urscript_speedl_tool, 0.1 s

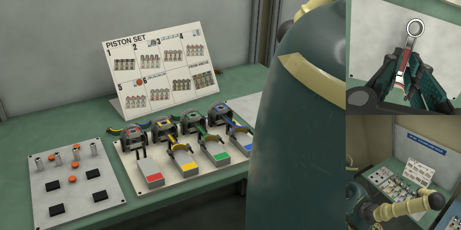R 340 589 1018, 0 100 0, -37 0 93, 15. Base. Camera 675, -3 52 85, 100 5 0

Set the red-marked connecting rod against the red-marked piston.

speedl(in_tool([0.176, -0.013, -0.109, -0.01, -0.06, 0.56]), a=5)
rq_move(255)
set_base([0.000, 0.000, 0.00])
